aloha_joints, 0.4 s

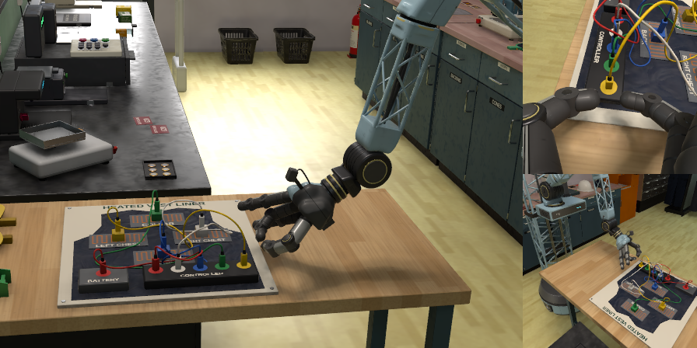R joints -5 47 -3 118 -1 -39 92, 837 43 940, 81 4 -59, 7 -100 1, 23, tips 0 -24 157, 30 125 157, 0 22 160, -30 124 157. Torso joints 592. Base. Camera 1180 1562 1701, -20 -91 -36, -98 20 4
[-0.095, 0.827, -0.047, 2.062, -0.022, -0.688, 1.604, 0.15, 0.000, -0.024, 0.157, 0.030, 0.125, 0.157, 0.000, 0.022, 0.160, -0.030, 0.124, 0.157, 0.592, 0.000, 0.000, 0.000]

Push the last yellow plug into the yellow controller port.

[-0.082, 0.608, -0.030, 2.114, -0.046, -0.251, 1.611, 0.15, 0.000, -0.024, 0.158, 0.030, 0.124, 0.157, 0.000, 0.023, 0.160, -0.030, 0.125, 0.157, 0.591, 0.000, 0.000, 0.000]
